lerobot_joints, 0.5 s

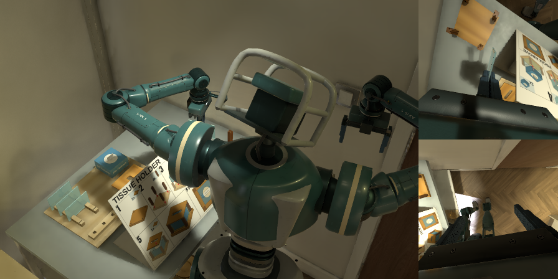R joints 114 56 -94 122 -70 97 -113, 360 -209 1132, 0 0 -100, 0 -100 0, 110. L joints 88 74 -93 112 88 -86 -50, 403 353 989, 0 -1 -100, -100 -4 0, 2. Torso joints 448. Base. Camera -733 -196 2117, 66 30 -69, 39 -92 -3
{"right_j1.pos": 113.8, "right_j2.pos": 55.7, "right_j3.pos": -93.6, "right_j4.pos": 121.6, "right_j5.pos": -70.1, "right_j6.pos": 96.7, "right_j7.pos": -113.4, "right_grip.pos": 100, "left_j1.pos": 88.2, "left_j2.pos": 74.2, "left_j3.pos": -92.7, "left_j4.pos": 111.9, "left_j5.pos": 88.0, "left_j6.pos": -85.8, "left_j7.pos": -49.8, "left_grip.pos": 2, "t1.pos": 447.6, "forward.pos": 0.0, "left.pos": 0.0, "turn_left.pos": 0.0}

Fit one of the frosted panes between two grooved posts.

{"right_j1.pos": 114.0, "right_j2.pos": 55.7, "right_j3.pos": -93.4, "right_j4.pos": 121.5, "right_j5.pos": -69.8, "right_j6.pos": 96.9, "right_j7.pos": -113.4, "right_grip.pos": 100, "left_j1.pos": 86.1, "left_j2.pos": 60.4, "left_j3.pos": -94.7, "left_j4.pos": 109.5, "left_j5.pos": 85.7, "left_j6.pos": -82.4, "left_j7.pos": -50.6, "left_grip.pos": 0, "t1.pos": 445.9, "forward.pos": -0.2, "left.pos": -0.1, "turn_left.pos": 0.0}
